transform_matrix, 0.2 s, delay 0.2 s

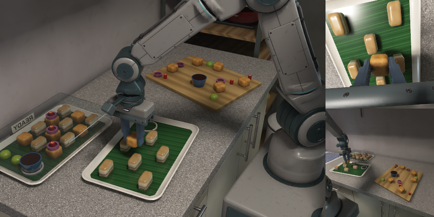R 438 234 80, 0 -1 -100, 99 11 0, 32. Camera -81 850 682, 48 -70 -53, -82 -57 0
matrix: -0.108 0.994 0.002 0.438 0.994 0.108 -0.011 0.234 -0.011 0.001 -1.000 0.080; gripper: 0.032

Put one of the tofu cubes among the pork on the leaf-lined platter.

matrix: -0.193 0.981 0.010 0.413 0.981 0.193 -0.006 0.306 -0.008 0.009 -1.000 0.070; gripper: 0.030
